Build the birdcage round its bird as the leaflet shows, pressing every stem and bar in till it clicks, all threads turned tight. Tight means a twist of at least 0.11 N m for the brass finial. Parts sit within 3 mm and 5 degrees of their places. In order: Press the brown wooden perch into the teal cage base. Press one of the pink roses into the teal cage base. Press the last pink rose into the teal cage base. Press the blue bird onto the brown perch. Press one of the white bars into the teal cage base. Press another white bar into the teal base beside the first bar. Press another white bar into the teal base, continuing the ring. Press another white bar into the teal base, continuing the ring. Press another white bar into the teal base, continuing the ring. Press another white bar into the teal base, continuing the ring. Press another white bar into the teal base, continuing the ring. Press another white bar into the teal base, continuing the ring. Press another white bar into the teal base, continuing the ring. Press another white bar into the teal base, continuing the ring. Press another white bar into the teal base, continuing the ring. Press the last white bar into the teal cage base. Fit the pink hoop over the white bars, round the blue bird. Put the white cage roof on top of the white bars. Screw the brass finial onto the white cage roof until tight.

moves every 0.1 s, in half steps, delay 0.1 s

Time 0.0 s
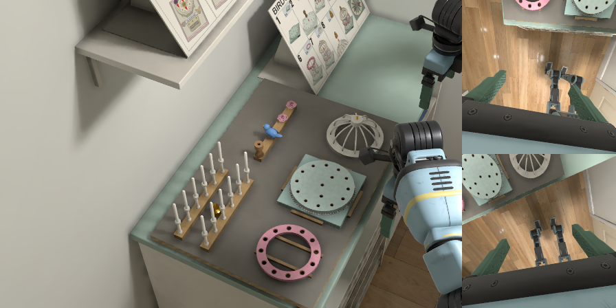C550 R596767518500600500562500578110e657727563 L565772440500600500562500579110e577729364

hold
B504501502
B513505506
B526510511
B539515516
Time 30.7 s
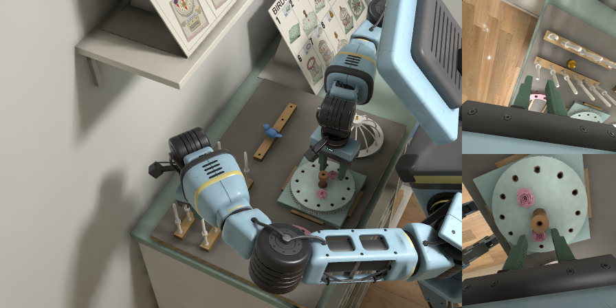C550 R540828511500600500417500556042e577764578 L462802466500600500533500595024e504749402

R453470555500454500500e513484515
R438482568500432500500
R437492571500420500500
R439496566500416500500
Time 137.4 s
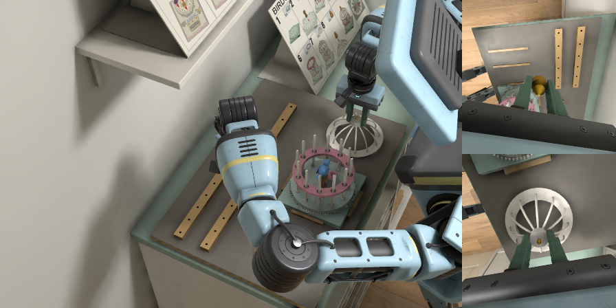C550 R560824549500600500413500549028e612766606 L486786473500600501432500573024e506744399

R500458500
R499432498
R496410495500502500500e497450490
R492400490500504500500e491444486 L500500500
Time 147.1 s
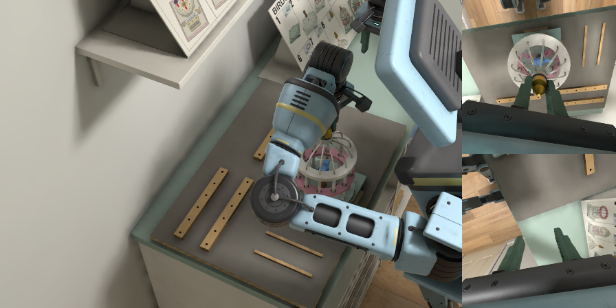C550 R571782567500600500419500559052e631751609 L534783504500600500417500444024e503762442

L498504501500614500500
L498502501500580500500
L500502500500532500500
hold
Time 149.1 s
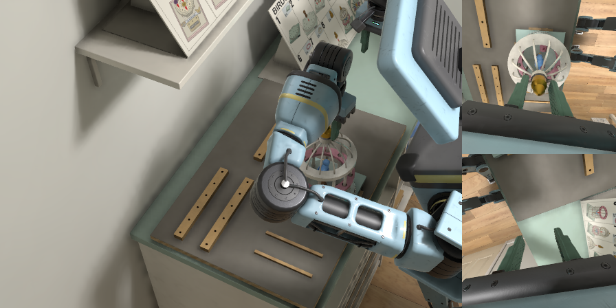C550 R571782567500600500419500559052e631749609 L534783504500600500585500447035e505746435

L500500500500382500500
L500498500500382500500e509470489
L500500500500382500500
L500500500500382500500e511468490
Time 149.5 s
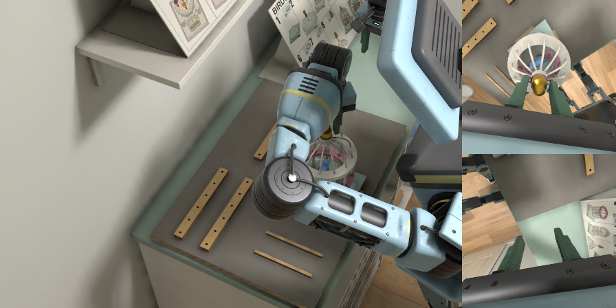C550 R571782567500600500419500559052e631749609 L534783504500600500595500532035e507740433

L500500500500382500500
L500500500500382500500
L500500500500382500500e516466491
L499500498500382500500
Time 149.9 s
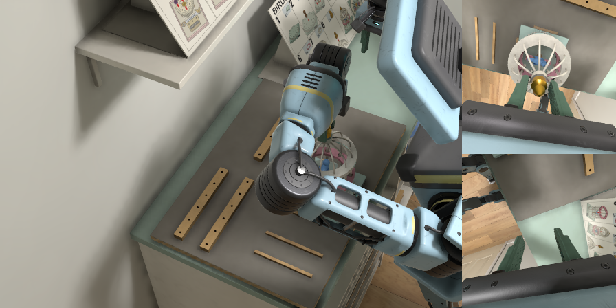C550 R571782567500600500419500559052e631749609 L534783504500600500536500593035e509734432

L500500500501382502500
L500500500501382502500e519466494
L500500500500390500500
L500500500500430500500
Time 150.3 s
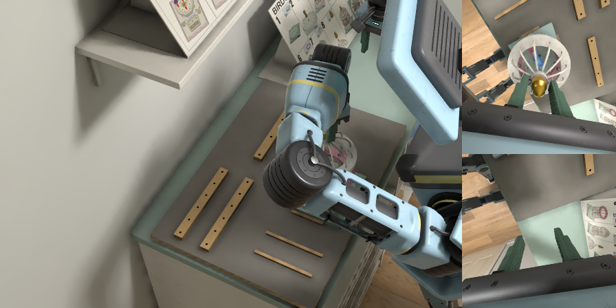C550 R571782567500600500419500559052e631750609 L534783504500600500452500588035e513727430

L500500500500474500500
hold
hold
L500500500500526500465e497502499
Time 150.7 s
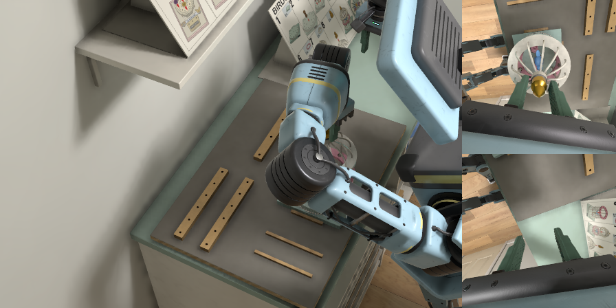C550 R571782567500600500419500559052e631750609 L534783504500600500434500575035e514724430

L500500500500554500500
L500500500500584500500
L500500500500608500500e482532504
L500500500499618498500
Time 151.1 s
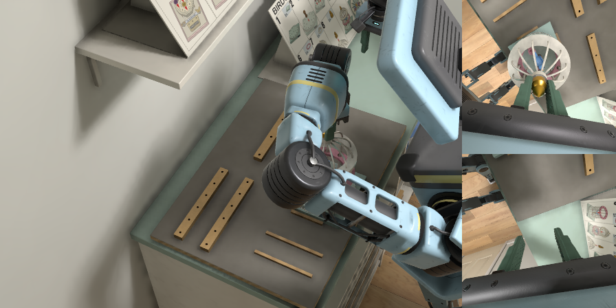C550 R571782567500600500419500559052e631749609 L534783504500600500476500597024e513727430

L500500500499620498500
L500500500500620500500e485530507
L500500500500622500500
L500500500500622500500
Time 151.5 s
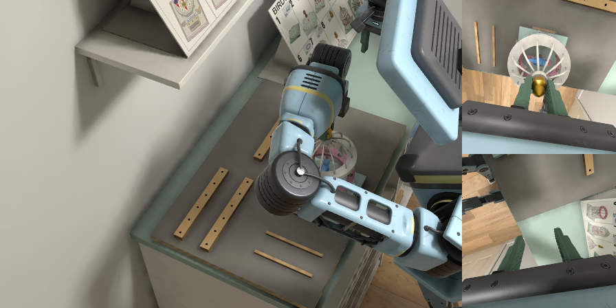C550 R571782567500600500419500559052e631750609 L534783504500600500560500580024e509734432

L500500500499620498500e489532510
L500500500500620500500
L500500500500620500500e492524509
L500500500500620500500
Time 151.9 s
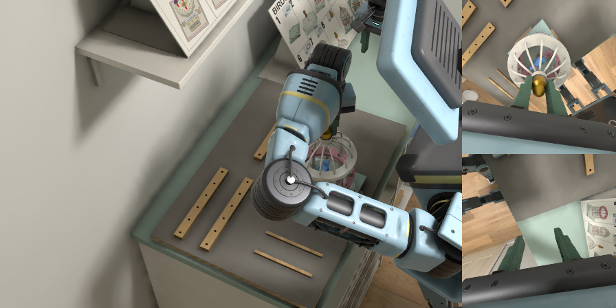C550 R571782567500600500419500559052e631750609 L534783504500600500600500503024e506742433

L500500500500620500500
L500500500500620500500e495524512
L500500500498622501500
L500500500500622500500
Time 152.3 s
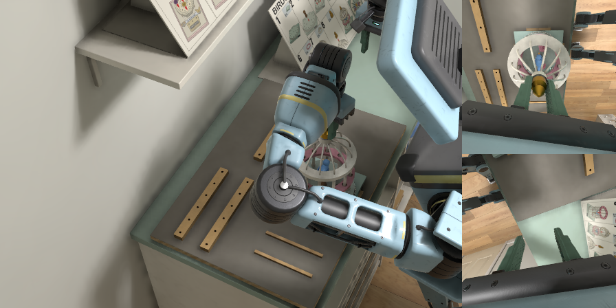C550 R571782567500600500419500559052e631749609 L534783504500600500565500424024e505747435

L500500500500620500500e497522509
L500500500500620500500
L500498500500620500500
L500498500500622500500
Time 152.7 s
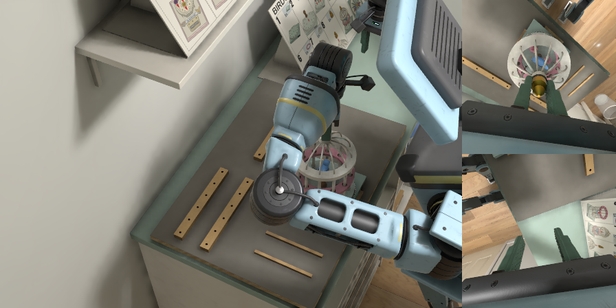C550 R571782567500600500419500559052e631750609 L534783504500600500481500402024e504753438

L500500500500622500500e499518509
L501500502500620500500
L501500502500612500500
L500500500500572500500
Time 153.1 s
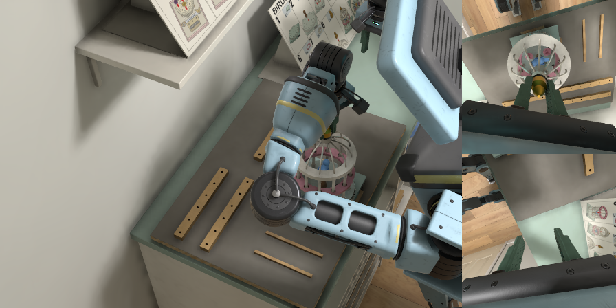C550 R571782567500600500419500559052e631749609 L534783504500600500412500453024e503758440

hold
hold
hold
L500498500500478500511e499478490
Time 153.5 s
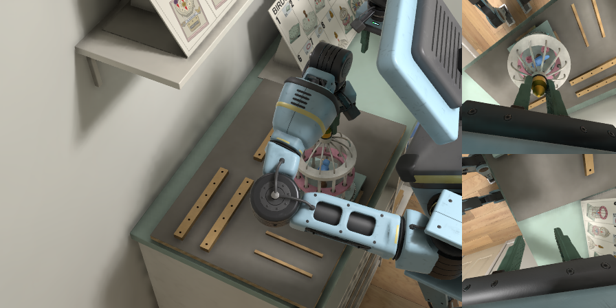C550 R571782567500600500419500559052e631750609 L534784504500600500404500473024e503760441

L500498500500452500500
L500500500500422500500
L500502500500402500500e501482491
L500500500500392500500
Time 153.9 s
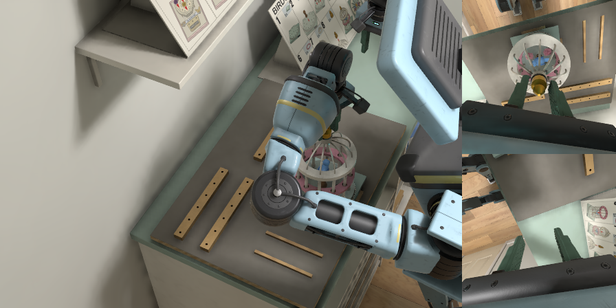C550 R571782567500600500419500559052e631750609 L534783504500600500424500435035e503756439

L500498500501390502500e503474489
L500500500500390500500
L500500500500390500500
L500502500500390500500e505472490
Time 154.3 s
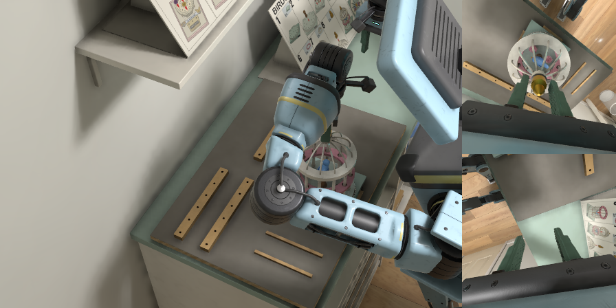C550 R571782567500600500419500559052e631750609 L534783504500600500495500400035e504751437

L500500500500390500500
L499500498500390500500
L499500498500390500500
L500500500500390500500e508472491
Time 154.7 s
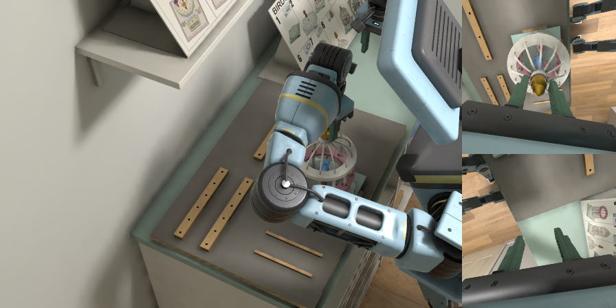C550 R571782567500600500419500559052e631750609 L534784504500600500570500428035e505746435

L500500500500390500500
L500498500500390500500
L500500500500390500500e510470492
L500500500500390500500
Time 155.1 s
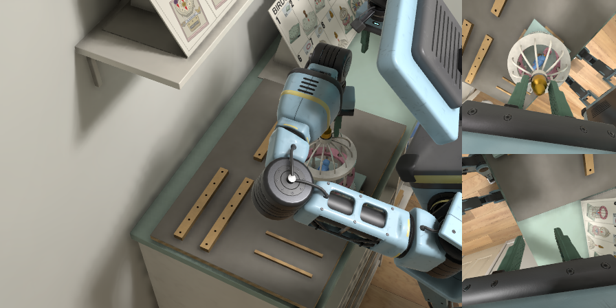C550 R571782567500600500419500559052e631750609 L534783504500600500600500502035e506741433

L500500500500390500500
L500500500500390500500e512472492
L500500500500390500500
L500500500501390502500e516466493
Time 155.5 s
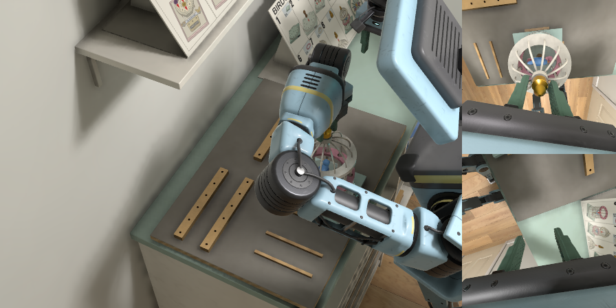C550 R571782567500600500419500559052e631750609 L534783504500600500567500575035e509734432

L500500500500390500500
L500500500500390500500e519466494
L500500500500398500500
L500500500500436500500
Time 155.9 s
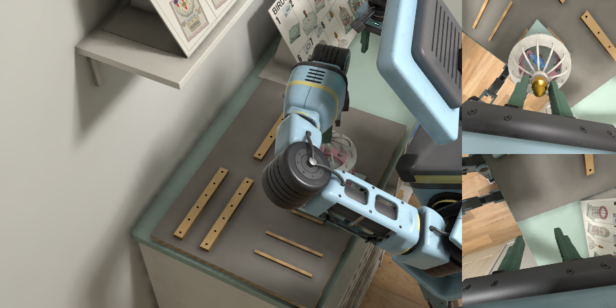C550 R571782567500600500419500559052e631750609 L534784504500600500492500600035e512727431

L500500500500476500500
hold
hold
L500500500500524500465e486522502
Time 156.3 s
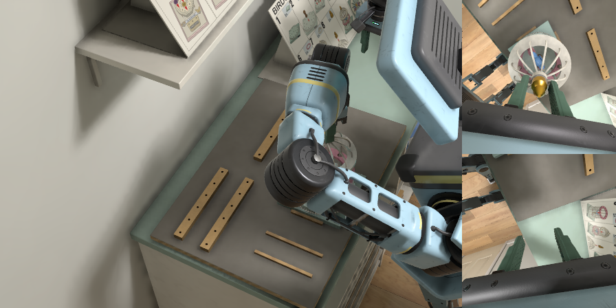C550 R571782567500600500419500559052e631750609 L534783504500600500473500596035e514725430

L500500500500550500500
L500500500500576500500
L500500500500598500500
L500500500500608500500
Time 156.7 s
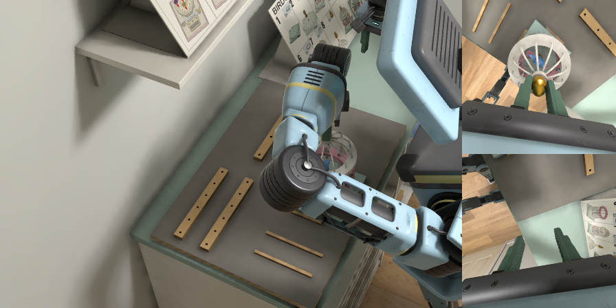C550 R571782567500600500419500559052e631749609 L534783504500600500515500599024e511730431

L500500500500610500500
L500500500499608498500e493518504
L500500500499606498500
L500500500500608500500e491522505
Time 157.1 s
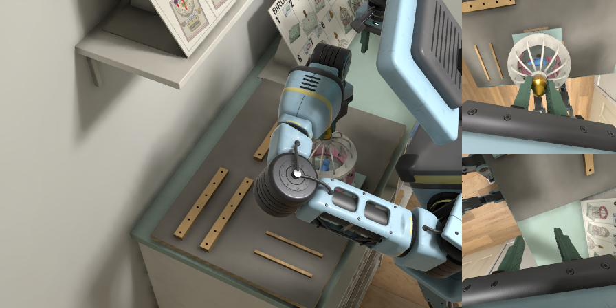C550 R571782567500600500419500559052e631750609 L534783504500600500582500558024e508737432

L500500500500610500500
L500500500500610500500e492524507
L500500500500610500500
L500500500500610500500
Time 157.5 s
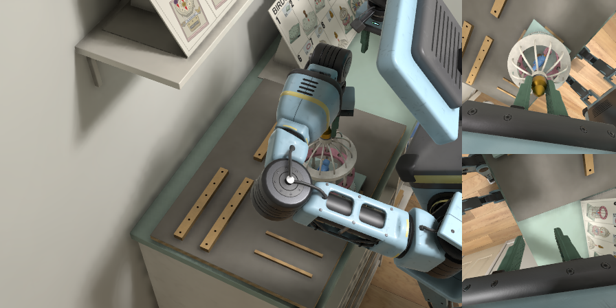C550 R571782567500600500419500559052e631750609 L534784504500600500598500480024e506742434

L500500500500610500500e495522510
L500500500500610500500
L500500500500610500500
L500500500498610501500e497520509
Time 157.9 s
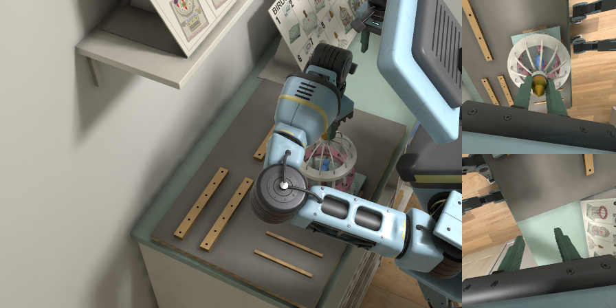C550 R571782567500600500419500559052e632749609 L534784504500600500553500415024e505747435

L500500500498610501500
L500500500500608500500e497514505
L500500500500608500500e499508504
L500500500500606500500e501494497
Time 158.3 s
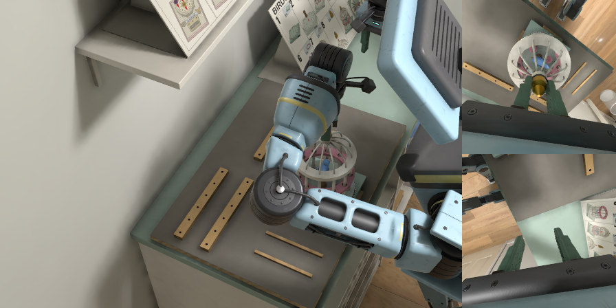C550 R571782567500600500419500559052e631749609 L534784504500600500475500403024e504752437

L500500500500606500500e501494497
L500498500500604500500
L500498500500604500500e500500500
L500500500500578500500e503484495
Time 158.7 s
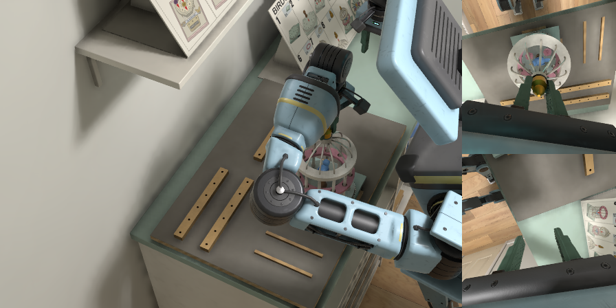C550 R571782567500600500419500559052e631750609 L534784504500600500414500449024e504752437

L500500500500536500500
hold
hold
L500500500500478500511e506474492
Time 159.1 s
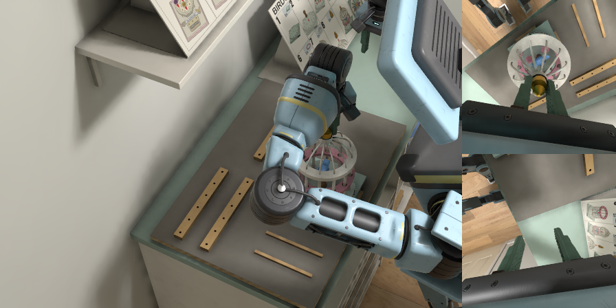C550 R571782567500600500419500559052e631749609 L534784504500600500404500473024e504750437

L500500500500452500500e508462487
L500500500500422500500
L500500500500402500500e508470491
L498500501498392501500
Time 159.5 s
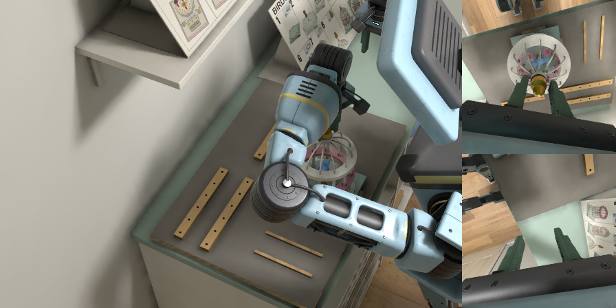C550 R571782567500600500419500559052e631750609 L534784504500600500424500435035e505745435

L499498498498390501500
L500500500501390502500e510472492
L500500500501390502500
L502500499500392500500
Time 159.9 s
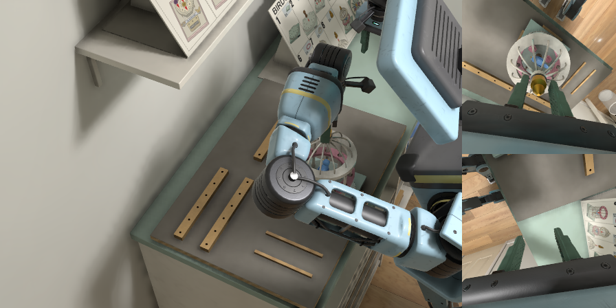C550 R571782567500600500419500559052e631749609 L534784504499600500495500400035e507739433

L500500500500394500500
L500500500500392500500
L500500500500390500500e513472494
L500500500500390500500
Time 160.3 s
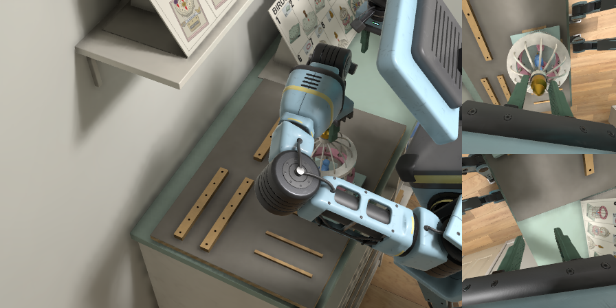C550 R571782567500600500419500559052e631750609 L534784504500600500569500427035e509735432

L500500500500390500500e516468493
L499500498500390500500
L499500498501390502500e520468496
L500500500500390500500
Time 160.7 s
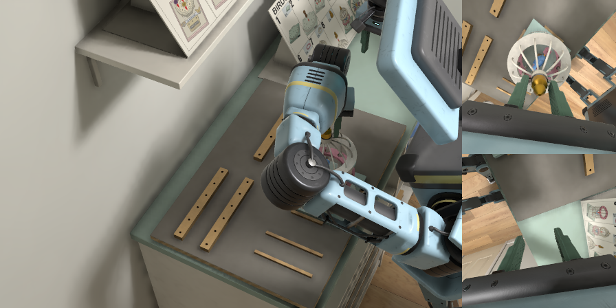C550 R571782567500600500419500559052e631750609 L534784504500600500600500501035e512728430

L500500500500390500500e522466497
L500500500500390500500
L500500500500392500500e527462500
L500500500500392500500
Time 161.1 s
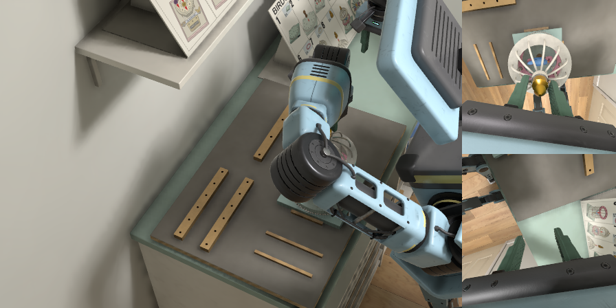C550 R571782567500600500419500559052e631750609 L534784504500600500568500573035e517721430

L500498500501394502500
L500500500500394500500e506496500
L498500501500396500500e500502500
L497500499500426500500
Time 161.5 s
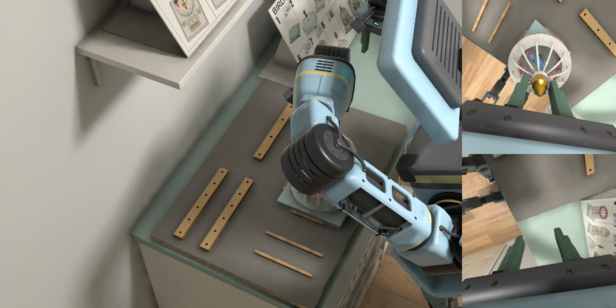C550 R571782567500600500419500559052e631750609 L534784504500600500496500600035e521716430

Le500498500
L502500499500494500500
hold
hold
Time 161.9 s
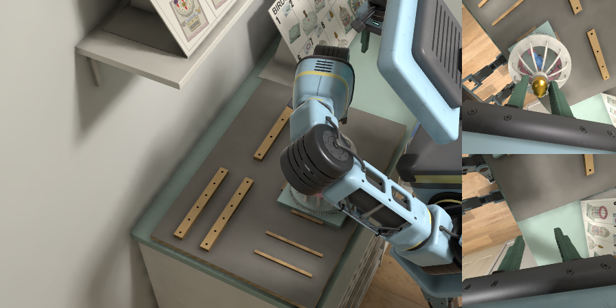C550 R571782567500600500419500559052e631749609 L534783504500600500472500596035e521716430

L500500500500526500465e485518501
L500500500500554500500
L498502501500582500500
L500500500500606500500
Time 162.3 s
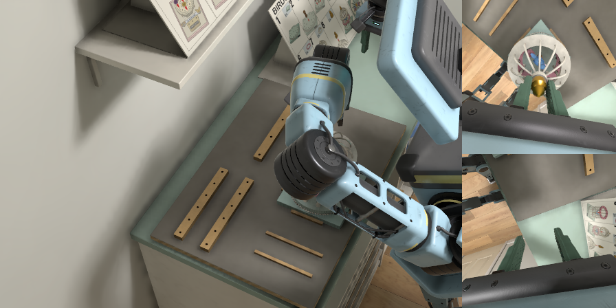C550 R571782567500600500419500559052e631750609 L534783504500600500499500600025e518719429

L500500500499616498500e476536504
L500500500499618498500
L500500500500618500500e481532506
L500500500500620500500
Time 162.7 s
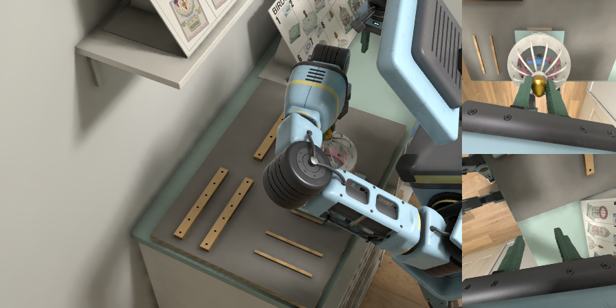C550 R571782567500600500419500559052e631750609 L534784504500600500574500567025e513727430

L500500500500620500500e484532507
L500500500500618500500
L500500500500618500500e488528508
L500500500498618501500
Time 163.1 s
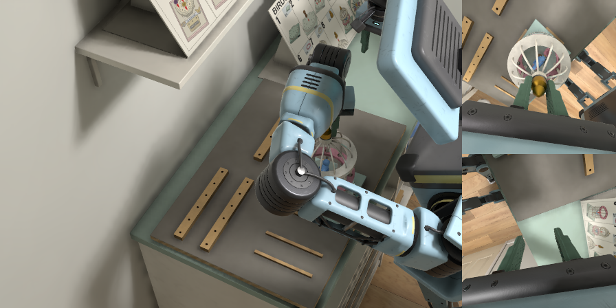C550 R571782567500600500419500559052e631749609 L534784504500600500599500485025e509734432

L500500500498618501500
L500500500500618500500e490528509
L500500500500620500500
L502500499500620500500e492526509
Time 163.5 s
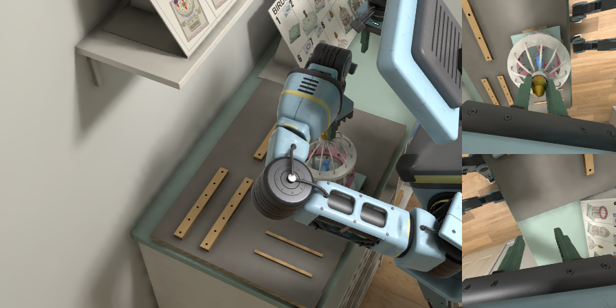C550 R571782567500600500419500559052e631750609 L534784504500600500551500414025e506741433

L502500499500618500500
L500500500500618500500e494524508
L500500500500618500500
L500500500500620500500
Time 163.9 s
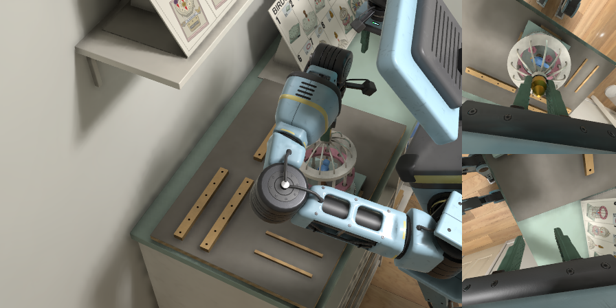C550 R571782567500600500419500559052e631750609 L534784504500600500467500406025e505746435

L500500500500618500500e497522509
L500500500500618500500
L500500500498618501500
L501500502500612500500e497522509
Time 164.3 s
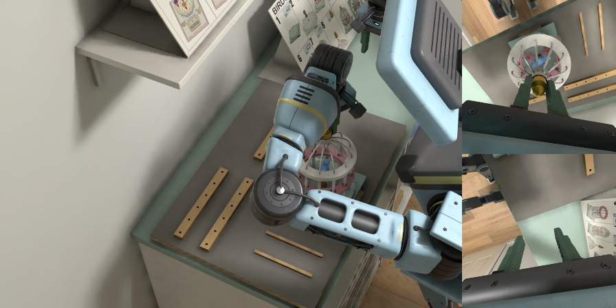C550 R571782567500600500419500559052e631750609 L534784504500600500406500466025e504752437

L501500502500570500500
L500500500500526500500
hold
hold
